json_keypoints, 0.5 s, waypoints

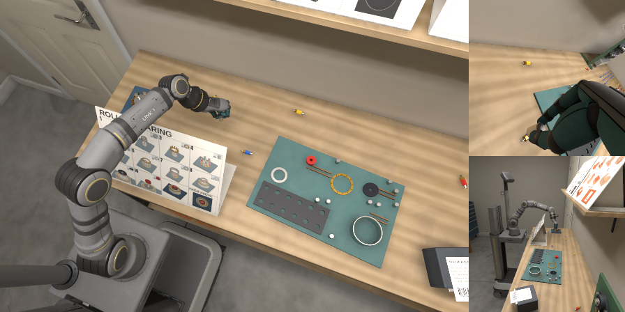R 564 -136 1056, 0 0 -100, 42 -91 0, 3, tips 13 27 105, 13 49 106, 6 36 55. Base. Camera 170 -384 1871, 32 18 -93, 37 -93 -5
{"arm": {"points": [564.2, -136.7, 1175.6, 559.1, -125.9, 1055.6, 568.7, -146.8, 1055.5], "thumb": [12.8, 27.0, 104.5], "index": [13.2, 48.6, 106.0], "middle": [5.5, 36.4, 54.9]}, "base": [0.0, 0.0, 0.000]}

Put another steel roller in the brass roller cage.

{"arm": {"points": [563.7, -135.8, 1175.7, 559.9, -126.5, 1055.7, 568.2, -144.7, 1055.7], "thumb": [13.7, 35.0, 102.2], "index": [15.1, 41.1, 102.9], "middle": [5.5, 36.3, 54.7]}, "base": [4.1, 151.8, 0.001]}
